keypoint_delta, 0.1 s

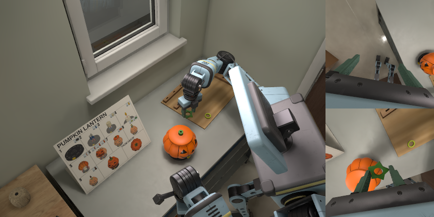R 123 1069 873, 0 100 0, 83 0 55, 51. L 61 955 352, 0 100 0, -5 0 100, 110. Base. Camera 1262, 0 77 64, 100 1 0

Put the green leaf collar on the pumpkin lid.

R480483449508500497492500503 L500500500 B500500500
